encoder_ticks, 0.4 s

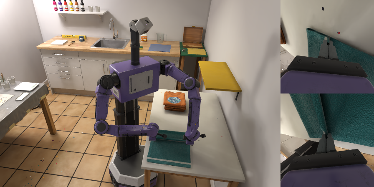R joints 35 30 106 102 45 92 -14, 299 0 30, -39 34 -86, 64 -57 -52, 6. L joints 90 8 35 64 -32 -88 -63, 470 199 31, -40 35 -85, 64 -56 -53, 6. Torso joints 834. Base. Camera 1148 -656 1094, -72 45 -53, 54 84 0
2450,2390,3258,3204,2564,3091,1890,6,3071,2135,2446,2777,1688,1043,1326,6,834,0,0,2048

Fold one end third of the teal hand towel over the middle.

2449,2393,3261,3196,2573,3087,1878,7,3059,2125,2447,2754,1694,1035,1324,7,834,0,0,2048
